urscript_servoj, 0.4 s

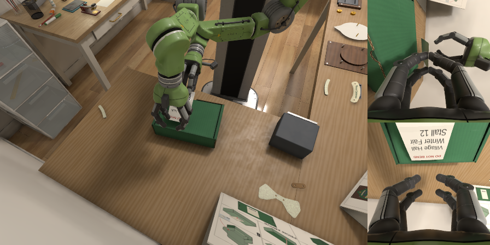R joints -6 22 39 49 137 122 53, 659 -141 959, 20 0 -98, -1 100 0, 30, tips 18 -23 146, 18 23 147, -18 23 146, -18 -23 146. L joints -59 0 20 76 89 74 55, 528 -144 952, 97 1 -26, 26 1 97, 0, tips 18 4 146, 18 -6 146, -18 -6 146, -18 4 146. Torso joints 751. Base. Camera 940 13 1463, -48 -20 -85, -30 95 -6
servoj([-0.1095, 0.3924, 0.6865, 0.8488, 2.3828, 2.1327, 0.9285]) # right
rq_move(195) # right
set_thumb([0.018, -0.023, 0.146]) # right
set_index([0.018, 0.023, 0.147]) # right
set_middle([-0.018, 0.023, 0.146]) # right
set_ring([-0.018, -0.023, 0.146]) # right
servoj([-1.0365, 0.0000, 0.3524, 1.3182, 1.5545, 1.2949, 0.9614]) # left
rq_move(255) # left
set_thumb([0.018, 0.004, 0.146]) # left
set_index([0.018, -0.006, 0.146]) # left
set_middle([-0.018, -0.006, 0.146]) # left
set_ring([-0.018, 0.004, 0.146]) # left
set_torso([0.751])
set_base([0.000, 0.000, 0.0000])

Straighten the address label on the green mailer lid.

servoj([-0.1100, 0.3720, 0.6862, 0.8645, 2.3881, 2.1248, 0.9338]) # right
set_index([0.018, 0.022, 0.146]) # right
servoj([-1.0259, 0.0175, 0.3319, 1.2895, 1.5479, 1.2756, 0.9980]) # left
set_thumb([0.018, -0.018, 0.132]) # left
set_index([0.018, 0.025, 0.125]) # left
set_middle([-0.018, 0.026, 0.124]) # left
set_ring([-0.018, -0.029, 0.123]) # left
